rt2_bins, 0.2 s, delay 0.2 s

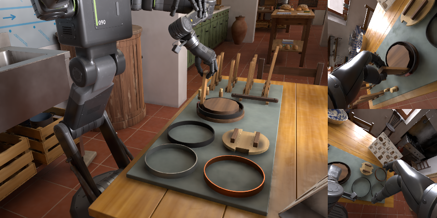R 437 5 1235, 0 0 -100, 100 0 0, 96, tips 15 -12 123, 21 106 124, 4 106 125, -13 107 122, -28 104 102. L 413 193 976, -15 35 -93, -97 -23 7, 10, tips 15 -36 124, 23 -60 125, 6 -60 124, -10 -42 56, -22 -42 51. Base. Camera 928 -798 1315, -54 73 -41, 81 59 -2

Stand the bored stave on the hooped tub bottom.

0 128 128 128 128 128 128 0 128 128 128 128 128 128 128 128 128 128 128 128 128 128 128 128 128 128 128 128 128 212 128 129 128 128 125 128 128 126 128 128 128 128 128 128 128 128 128 128
